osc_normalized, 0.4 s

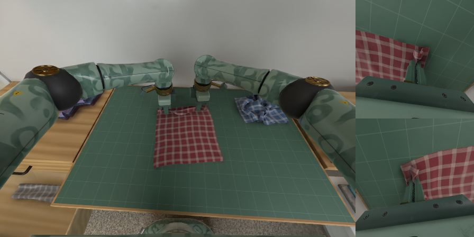R 611 -96 819, 0 1 -100, -100 -8 0, 3. L 589 54 818, 0 0 -100, 100 7 0, 4. Base. Head 0 52. Camera 177 0 1282, 62 0 -78, 0 -100 0

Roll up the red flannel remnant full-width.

[0.020, 0.005, 0.001, 0.000, 0.000, 0.000, 0.92, 0.015, 0.005, 0.002, 0.000, 0.000, 0.000, 0.90, 0.000, 0.000, 0.000, 0.000, 0.000]
